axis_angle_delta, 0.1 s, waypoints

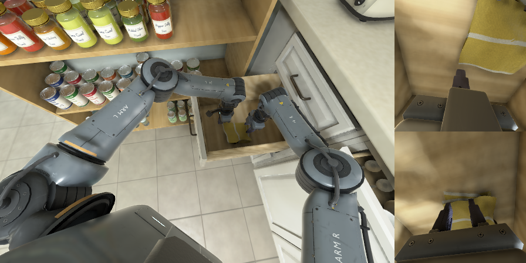R 611 -67 490, -3 4 -100, -84 -55 0, 39. L 561 84 488, -4 0 -100, -79 -62 3, 0. Base. Head 31 69. Camera 208 29 1185, 31 19 -93, 52 -85 0

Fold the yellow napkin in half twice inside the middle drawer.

right position: -0.1 0.1 -0.5
left position: 0.1 -0.1 -0.3; rotation: 0.00 -0.96 -0.27 0.1
base: 0.0 0.1 0.0
